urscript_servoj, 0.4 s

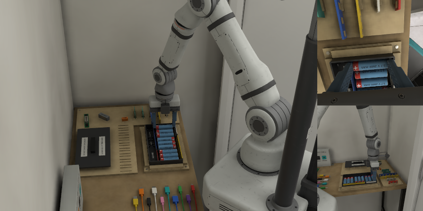R joints 7 36 123 0 21 40, 493 -53 37, 0 0 -100, -73 -68 0, 64. Torso joints 526. Base. Camera -361 1096 1102, 50 -65 -56, -79 -61 0
servoj([0.1205, 0.6248, 2.1423, -0.0053, 0.3698, 0.7047])
rq_move(107)
set_torso([0.526])
set_base([0.000, 0.000, 0.0000])

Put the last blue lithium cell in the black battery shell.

servoj([0.1187, 0.6440, 2.1405, -0.0099, 0.3560, 0.7110])
rq_move(129)
